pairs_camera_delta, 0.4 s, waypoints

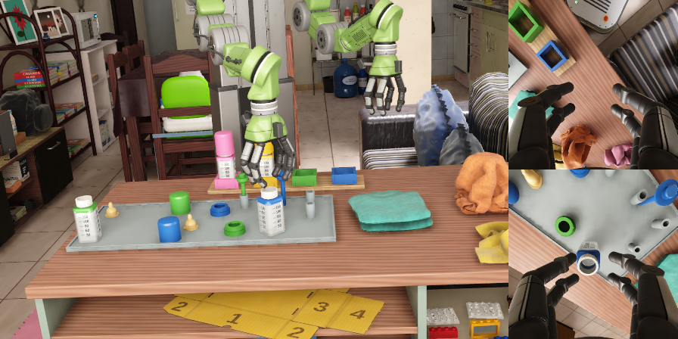R 35 17 1452, 8 95 32, 80 -25 55, 46, tips 18 -31 146, 18 31 146, -18 30 146, -18 -31 146. L 367 -171 1779, 5 96 26, 71 -22 67, 57, tips 18 36 146, 18 -37 146, -18 -37 147, -18 37 147. Base. Camera 594, -8 -95 -30

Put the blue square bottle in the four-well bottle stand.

R: position x=-3 y=+10 z=-12 rotation rx=-0.9 ry=+0.1 rz=+0.0 grip=+2 thumb thumb_x=+0 thumb_y=-1 thumb_z=+0 index index_x=+0 index_y=+1 index_z=+0 middle middle_x=+0 middle_y=+1 middle_z=+0 ring ring_x=+0 ring_y=-1 ring_z=+0 | L: position x=+56 y=-8 z=+21 rotation rx=+0.7 ry=-22.5 rz=-8.4 grip=+1 thumb thumb_x=+0 thumb_y=+0 thumb_z=+0 index index_x=+0 index_y=+0 index_z=+0 middle middle_x=+0 middle_y=+0 middle_z=+0 ring ring_x=+0 ring_y=+0 ring_z=+0 | base forward=-1 left=+0 turn_left=+0.1
